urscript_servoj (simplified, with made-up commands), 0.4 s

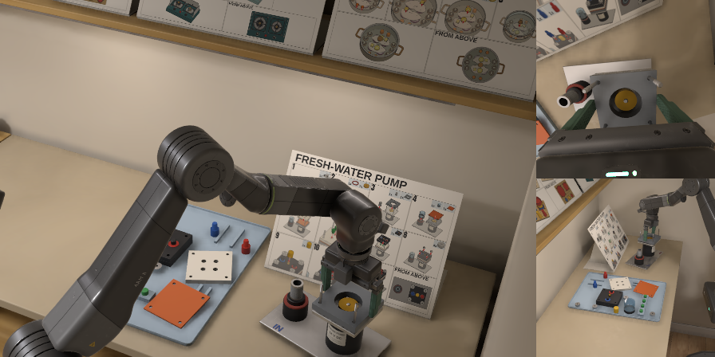R joints 44 49 63 1 65 -18, 467 -475 143, 5 -2 -100, -44 -90 0, 109. Torso joints 532. Base. Camera -711 -540 1219, 81 17 -56, 23 -97 4
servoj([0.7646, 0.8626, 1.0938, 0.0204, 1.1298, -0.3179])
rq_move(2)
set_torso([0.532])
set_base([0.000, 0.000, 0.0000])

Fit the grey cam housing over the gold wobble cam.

servoj([0.7635, 0.8676, 1.0987, 0.0176, 1.1251, -0.3163])
rq_move(0)
set_base([0.000, 0.000, -0.0001])
